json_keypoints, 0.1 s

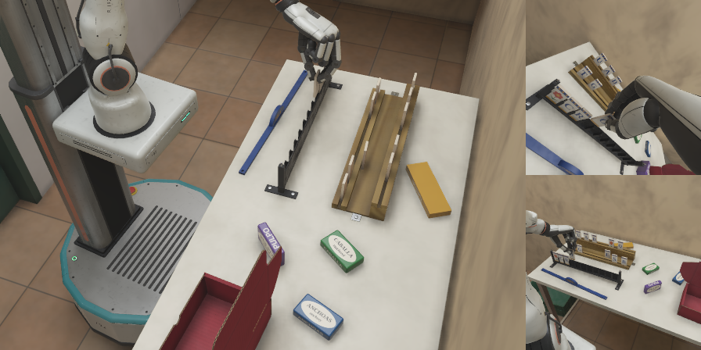R 507 290 152, 14 -33 -93, 98 15 9, 2, tips 21 55 176, 33 78 178, 9 78 177, -14 61 80, -31 60 72. Base. Camera 934 -836 1118, -31 58 -75, 89 45 -2
{"arm": {"points": [490.6, 329.5, 264.6, 496.8, 288.5, 151.5, 518.1, 291.8, 153.5], "thumb": [21.0, 55.5, 176.4], "index": [33.1, 78.4, 177.8], "middle": [8.8, 78.5, 177.4], "ring": [-14.2, 60.8, 79.7], "little": [-31.0, 59.6, 72.0]}, "base": [0.0, 0.0, 0.000]}

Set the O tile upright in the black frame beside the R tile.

{"arm": {"points": [490.0, 330.8, 261.8, 497.0, 289.9, 148.8, 516.7, 293.0, 150.7], "thumb": [22.8, 70.3, 171.3], "index": [32.1, 72.5, 176.0], "middle": [8.3, 72.6, 174.9], "ring": [-14.4, 61.2, 79.4], "little": [-30.4, 59.6, 71.9]}, "base": [0.0, 0.1, 0.000]}
